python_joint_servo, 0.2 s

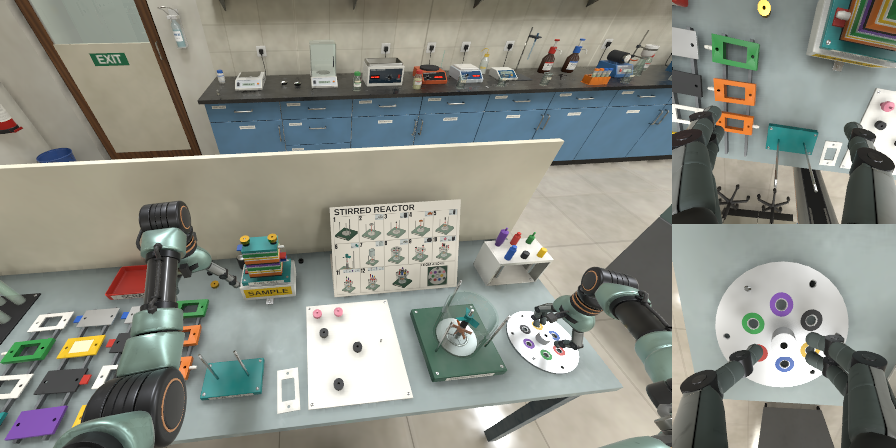R joints 6 54 50 59 -71 -37, 365 -683 50, 4 0 -100, 100 6 4, 45, tips 0 -32 145, 12 31 146, -12 31 146. L joints 39 -2 73 -2 -112 91, 603 217 203, 0 0 -100, 0 -100 0, 126, tips 0 75 145, 12 -74 147, -12 -74 147. Torso joints 813. Base. Head -12 42. Camera 135 -20 795, 72 -16 -67, -21 -98 0
right.servo_j([0.103, 0.949, 0.873, 1.031, -1.239, -0.648])
right.gripper.move(0.045)
right.move_thumb(0.000, -0.032, 0.145)
right.move_index(0.012, 0.031, 0.146)
right.move_middle(-0.012, 0.031, 0.146)
left.servo_j([0.684, -0.042, 1.273, -0.033, -1.952, 1.585])
left.gripper.move(0.126)
left.move_thumb(0.000, 0.075, 0.145)
left.move_index(0.012, -0.074, 0.147)
left.move_middle(-0.012, -0.074, 0.147)
torso.move(0.813)
base.move(0.000, 0.000, 0.000)
head.move(-0.216, 0.737)

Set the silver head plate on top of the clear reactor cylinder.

right.servo_j([0.108, 0.948, 0.866, 1.028, -1.240, -0.652])
right.gripper.move(0.046)
